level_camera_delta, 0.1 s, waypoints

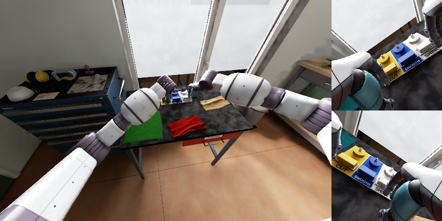R 198 531 654, 0 100 0, -15 0 99, 36, tips 22 30 153, 30 86 155, 6 86 154. L 7 535 613, 0 100 0, 14 0 -99, 36, tips 22 -30 153, 30 -86 155, 6 -86 154. Base. Head -10 45. Camera 1426, 0 71 71, 100 0 0

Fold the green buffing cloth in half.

R501500500500500501499t500500500i500501500m500500500 L501499500500500500501t500501500i500500500m500500500 B499506499 E501500
